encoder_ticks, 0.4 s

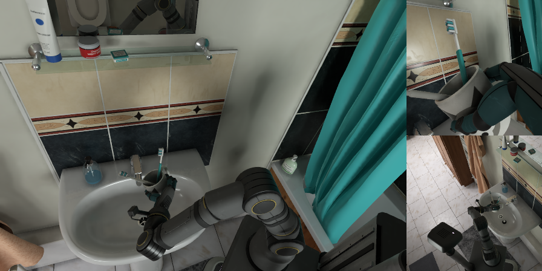R joints -25 26 13 111 104 -95 18, 476 44 1089, 75 -47 -46, -38 -88 29, 64, tips 13 1 104, 17 78 105, 3 78 105. Torso joints 591. Camera 209 435 1833, 23 -65 -72, -88 -46 13
1769,2342,2199,3311,3231,962,2253,64,13,1,104,17,78,105,3,78,105,591

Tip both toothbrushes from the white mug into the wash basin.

1752,2529,2187,3254,3223,1030,2212,50,15,33,101,17,58,105,3,67,104,591
